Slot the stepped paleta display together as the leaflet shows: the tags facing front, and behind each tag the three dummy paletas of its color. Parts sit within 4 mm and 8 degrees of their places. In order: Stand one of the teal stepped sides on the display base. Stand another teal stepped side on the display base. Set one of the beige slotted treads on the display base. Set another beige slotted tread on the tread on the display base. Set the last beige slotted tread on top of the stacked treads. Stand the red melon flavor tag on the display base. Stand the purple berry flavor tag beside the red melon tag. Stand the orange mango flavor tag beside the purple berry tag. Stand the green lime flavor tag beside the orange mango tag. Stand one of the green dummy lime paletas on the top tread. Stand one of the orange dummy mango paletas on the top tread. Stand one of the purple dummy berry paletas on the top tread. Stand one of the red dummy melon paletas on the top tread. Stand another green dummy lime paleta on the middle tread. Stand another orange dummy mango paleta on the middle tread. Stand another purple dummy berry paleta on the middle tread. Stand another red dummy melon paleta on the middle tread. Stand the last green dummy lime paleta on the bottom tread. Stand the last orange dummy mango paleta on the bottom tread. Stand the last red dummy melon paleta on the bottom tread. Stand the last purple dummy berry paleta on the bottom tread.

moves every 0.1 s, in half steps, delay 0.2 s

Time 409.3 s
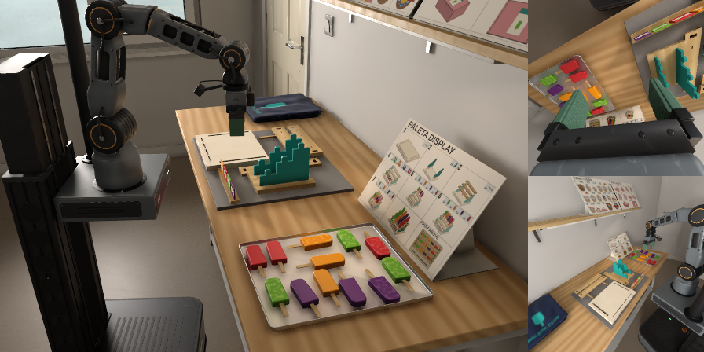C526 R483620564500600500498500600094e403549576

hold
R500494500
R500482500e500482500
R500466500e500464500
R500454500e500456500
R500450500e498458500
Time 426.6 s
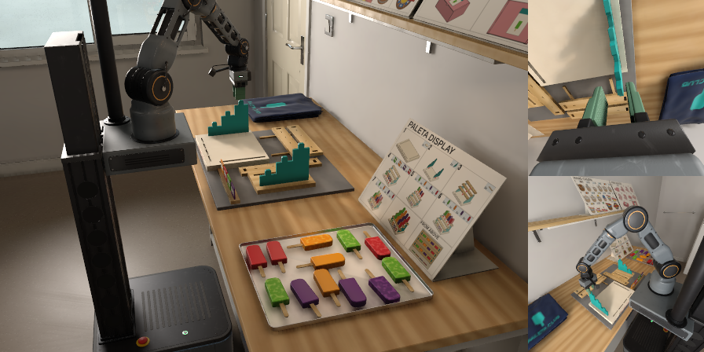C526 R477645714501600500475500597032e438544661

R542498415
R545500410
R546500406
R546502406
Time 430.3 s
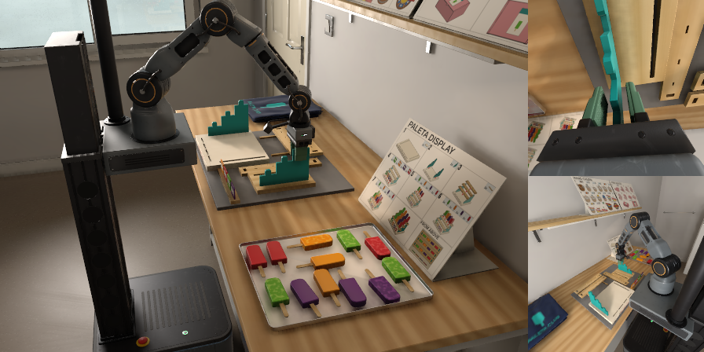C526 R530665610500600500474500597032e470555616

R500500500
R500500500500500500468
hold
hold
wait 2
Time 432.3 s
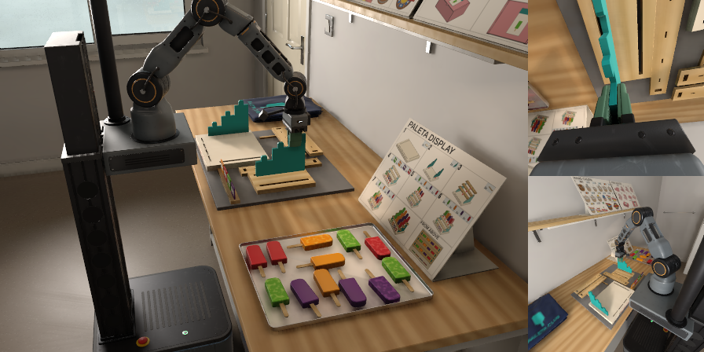C526 R525654615500600500474500597009e462548619

R435490577
R435490577
R435490577
R438494574
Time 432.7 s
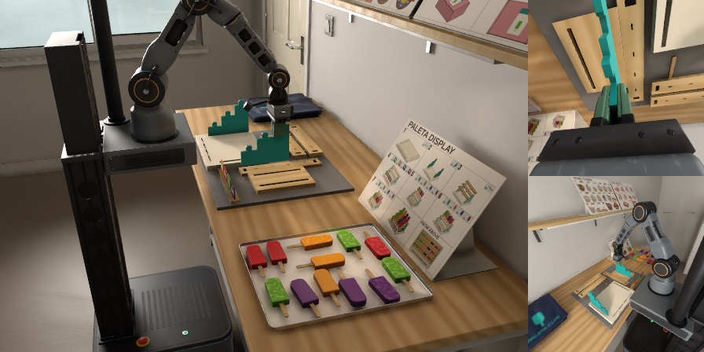C526 R512652631500600500475501597009e453541626

R441502568
R452514557
R466526541
R482532525
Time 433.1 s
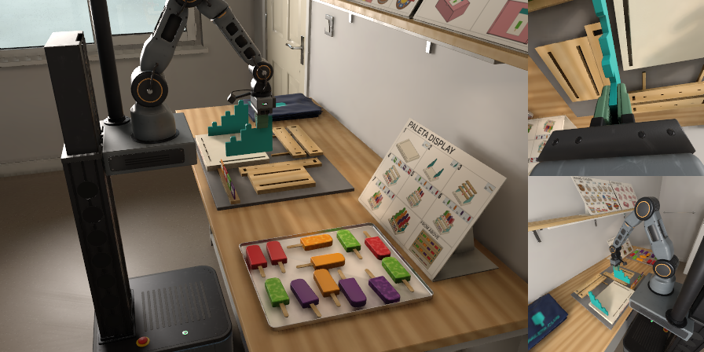C526 R498651647500600500474501597009e445537632

R491530512
R495516503
R498506500
R500500500
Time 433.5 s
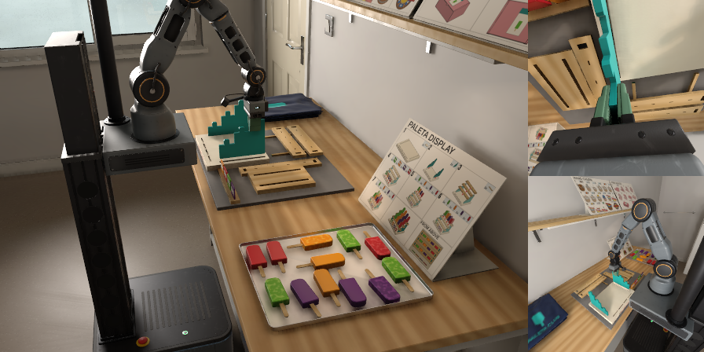C526 R493657653500600500474500597009e447539636

hold
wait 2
R500500500
R500502500
R502506500
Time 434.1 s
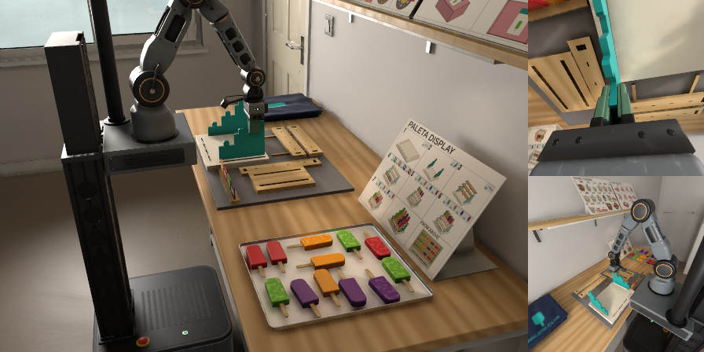C526 R493658654500600500474500597009e448539637

R502506499
R500504498
R500504500
R500506500
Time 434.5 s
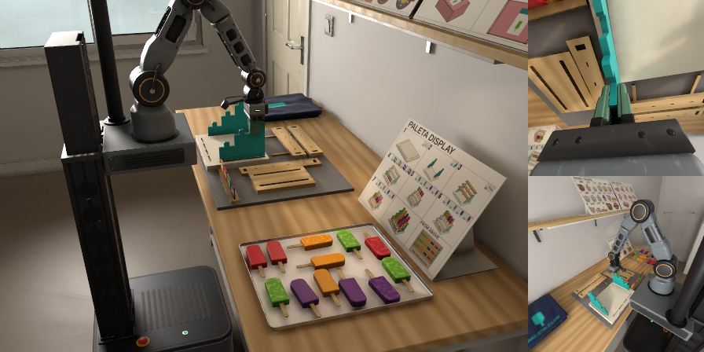C526 R493659654500600500474500597009e449540637

R500506500
R500506500
R500506500
R500506500
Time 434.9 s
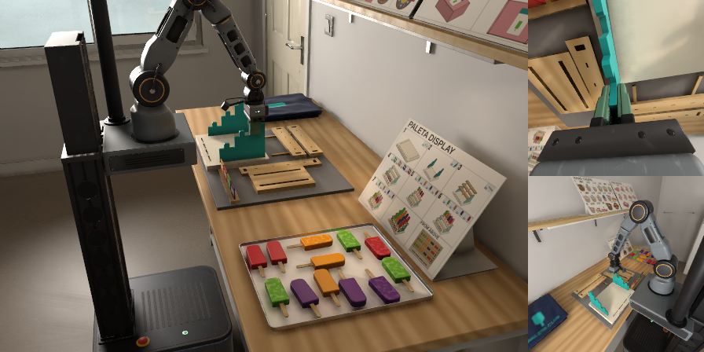C526 R493660654500600500474500597009e450540637

R500506500
R498508500
R500508500
R500508500
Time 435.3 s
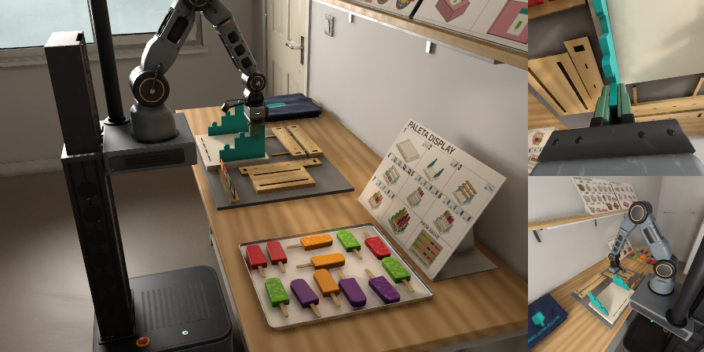C526 R493662654500600500474500597009e451541638

R500506500
R500504500
hold
R500500500
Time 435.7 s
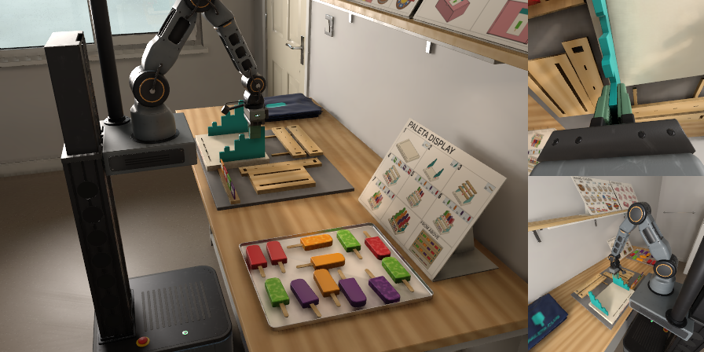C526 R493664654500600500474500597009e452542638

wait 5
R500500500500500500523
hold
hold
hold
hold
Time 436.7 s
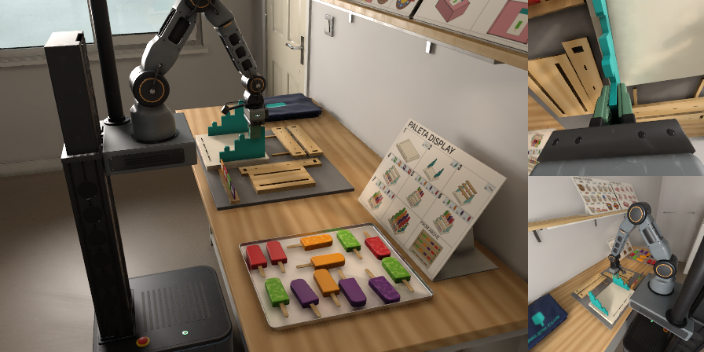C526 R493664654500600500474500597015e452542638

hold
hold
R500484500
R500462500
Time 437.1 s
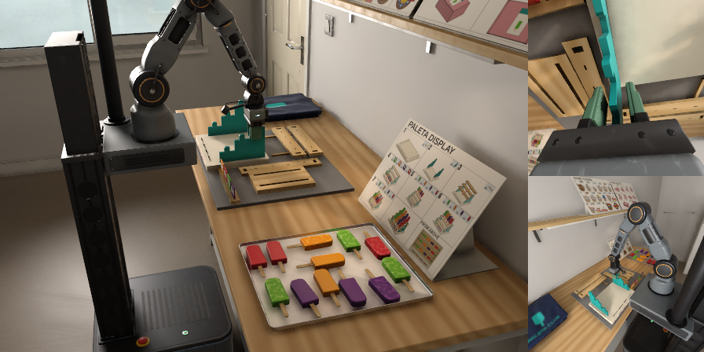C526 R493664654500600500474500597032e452542638

R500444500
R500434500
R503432503500502500500
R509434506500508500500
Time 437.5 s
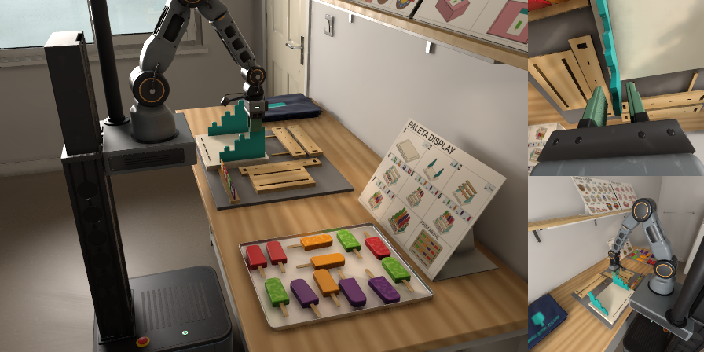C526 R493654654500600500474500597032e446538636

R519448515500516500500
R530468523500524500500
R537488533500534502500
R546504541500544502525
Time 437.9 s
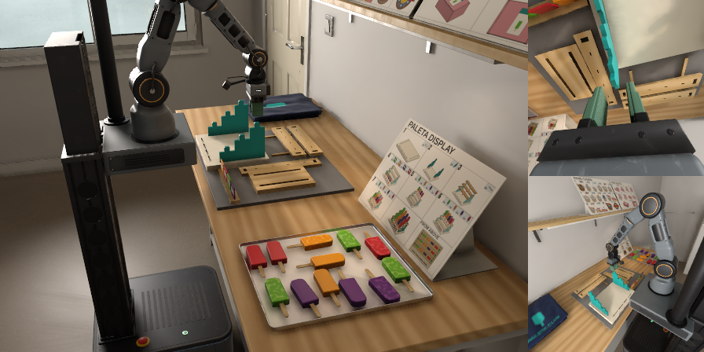C526 R496641656500600500483500599032e438534633

R553518547500550500500
R554530550500554498500
R547536546500550498500
R541538544500544498500
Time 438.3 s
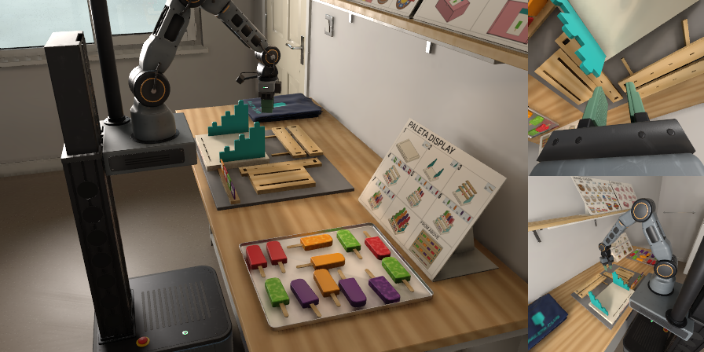C526 R506643665500600500517500598032e446538638

R537544543500546498500
R536554547500550500500
R535562551502554499500
R534568555502556499500
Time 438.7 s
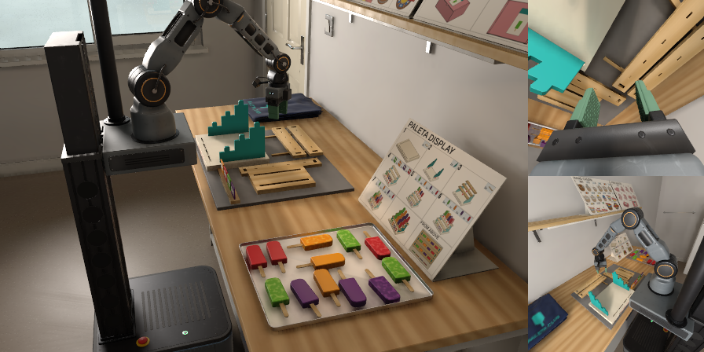C526 R515652675500600499552500585057e456547645

R529572554500556498500
R523574551500556498500
R516568545502550499500
R512560538502542500500
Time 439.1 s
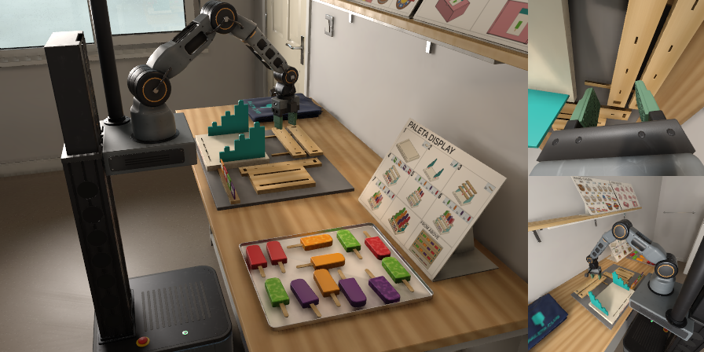C526 R522668687500600500583500556057e466561654

R508546527500532500500
R504532517500522498500
R502518511500512498500
hold
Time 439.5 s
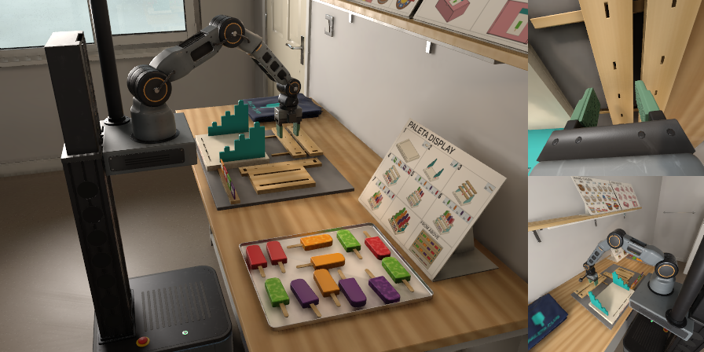C526 R525679695500600500596500529057e471573660

hold
hold
hold
R500512500
R500524500500502500500
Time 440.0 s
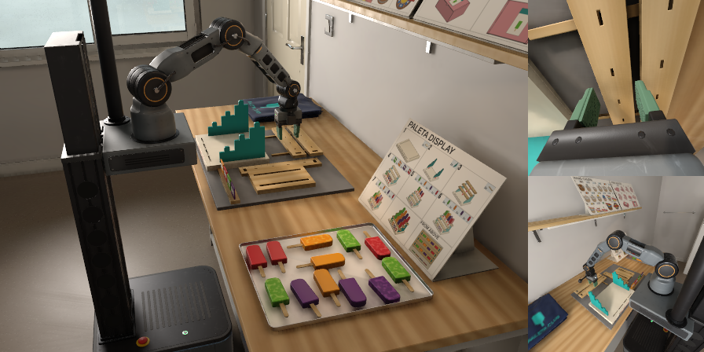C526 R525681696501600500597499526057e472575661

R500526500
R500520500
R500512500
hold
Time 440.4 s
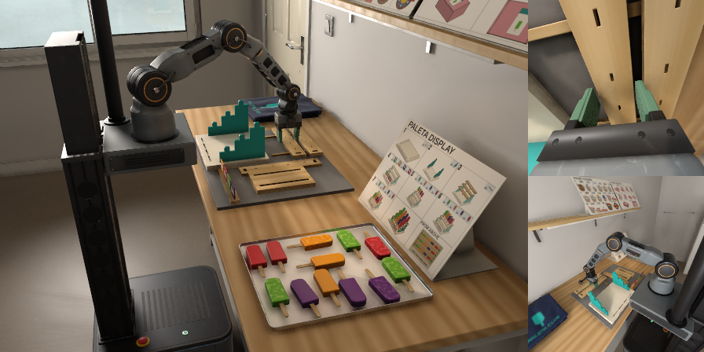C526 R525685696500600500597500525057e473578662

hold
R500498500500500500460
R500498500500500500460
R500500500500500500460
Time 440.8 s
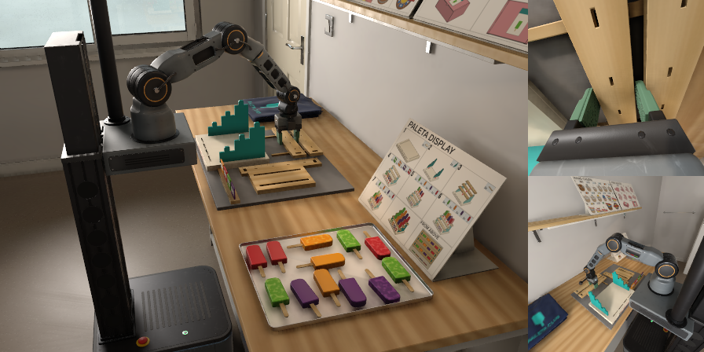C526 R525686696501600500597499525057e473579662

hold
R500500500500500500460
R500500500500500500490
R500500500500500500490
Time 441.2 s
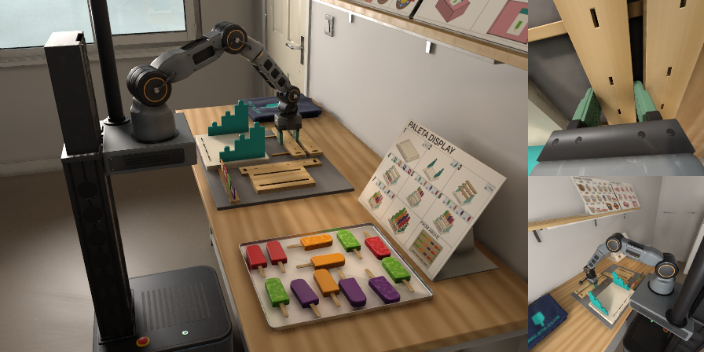C526 R525686696501600500597499525051e473579662

R500500500500500500490
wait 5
R500484500
R498468501502500499500
R492454508503500497500
R484444515503500495500
R475430521506500493500
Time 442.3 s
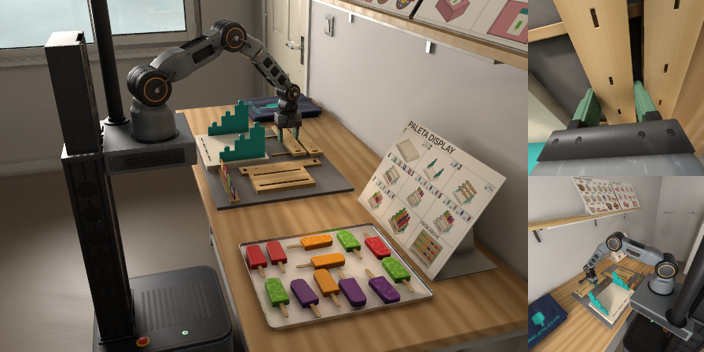C526 R525683696501600501597499525051e472576662

R466418523508500494500
R463420518508500494500
R464432512506498493500
R461440507508498494500
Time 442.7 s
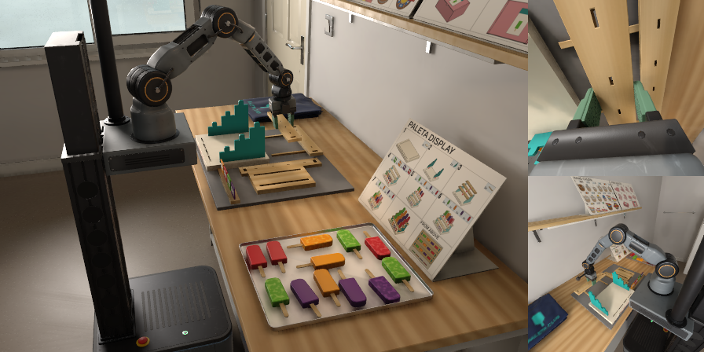C526 R519668700506600505597493525051e464563660

R456440504507500496500
R445436500507500496500
R433430497508500494500
R422434490507500496500
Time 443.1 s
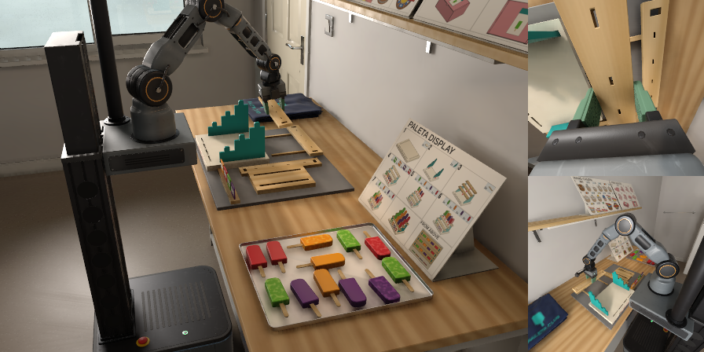C526 R510654702511599511596486525051e454551657

R415440485507500497500
R411454477
R408468472501498502500
R411486467499498506500
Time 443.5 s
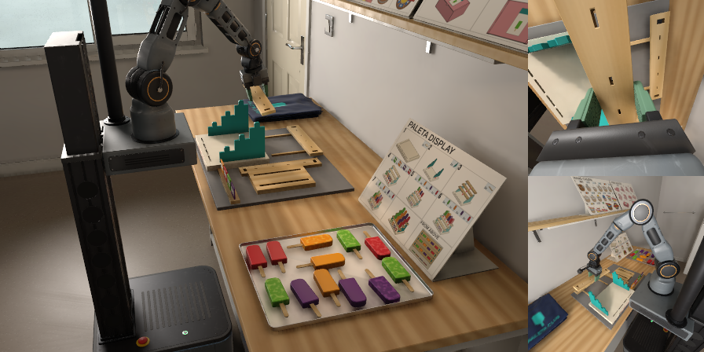C526 R493640700515597517595481524051e438538647

R420500463494500507500
R439508470494500509500
R456512476494500509500
R465516475492500506500
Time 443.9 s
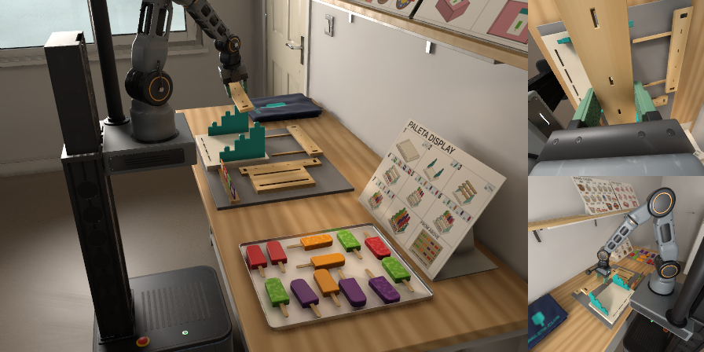C526 R474636693513598516595483525051e425532638

R465520473490500506500
R457532465490500508500
R454546461488500509500
R463562463488500507500
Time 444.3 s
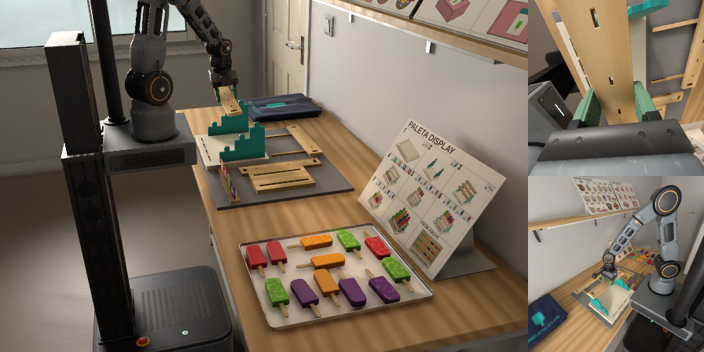C526 R465640687508599510596490526051e423531636

R476572470490500506500
R492576480493502504500
R503574488495502503500
R509558498
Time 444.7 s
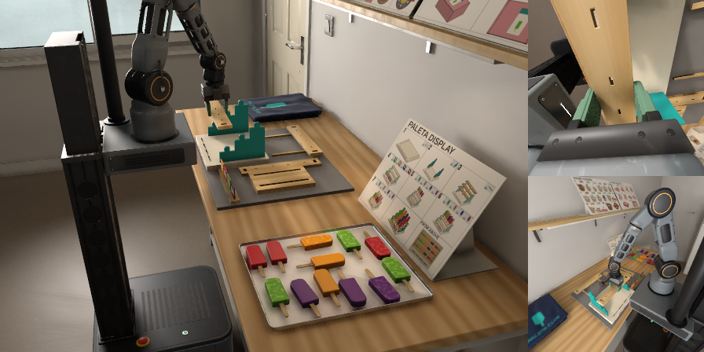C526 R457653680502600502597497526051e427533642

R508542500
R506520499
R502504500
hold
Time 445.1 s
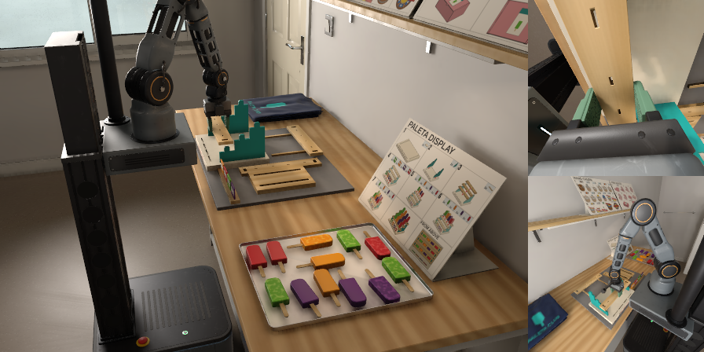C526 R459666678500600500597500525051e437539653

hold
hold
R502500500
R504502501
R504504501
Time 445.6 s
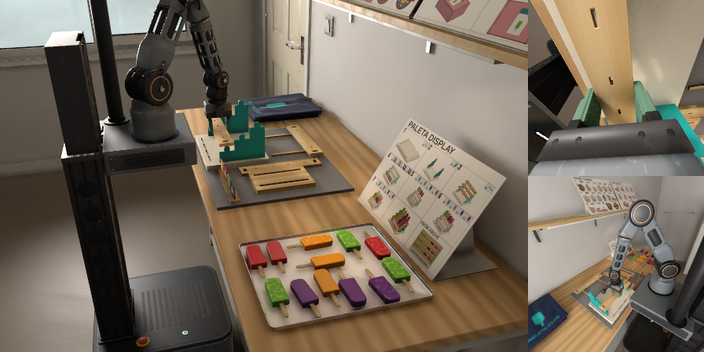C526 R459667678501600500597499525051e437540653

R502504500
R502504500
R500504500
R500506498
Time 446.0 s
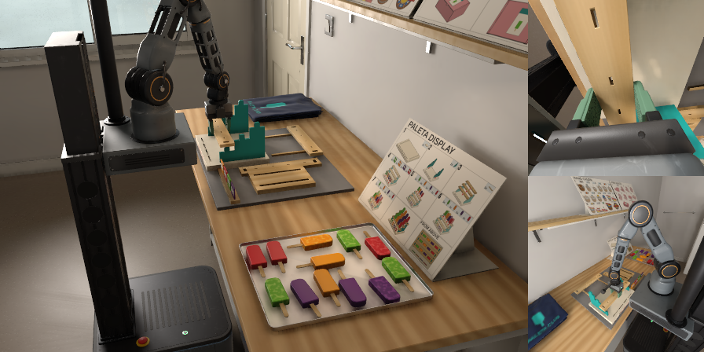C526 R460668679501600500597499525051e438540654

R500506498
R500506500
R500508500
R500508500
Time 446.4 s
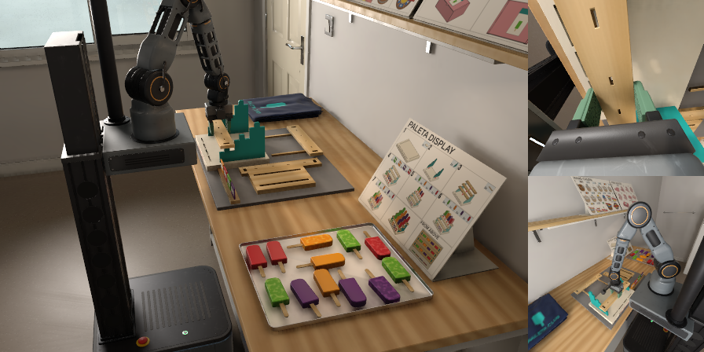C526 R460669679501600500597499525051e439541655

R500508500
R500508500
R500508500
R500508500
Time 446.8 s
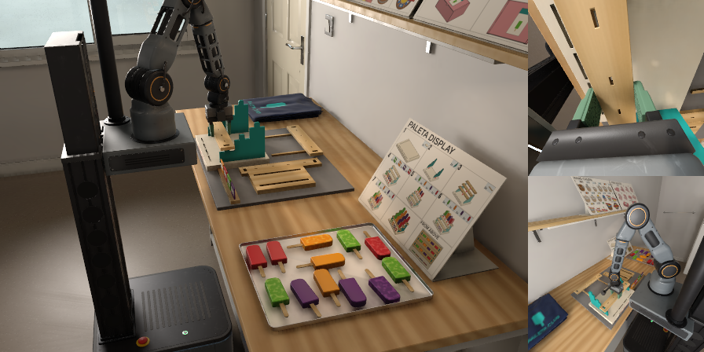C526 R460671679501600500597499525051e440542656

R500508500502500500500
R500506500
R500506500
hold
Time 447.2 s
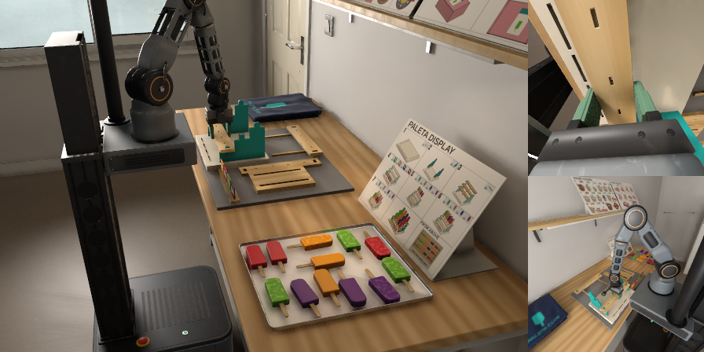C526 R460673679501600501597499525051e441544658

R500500500
hold
hold
hold
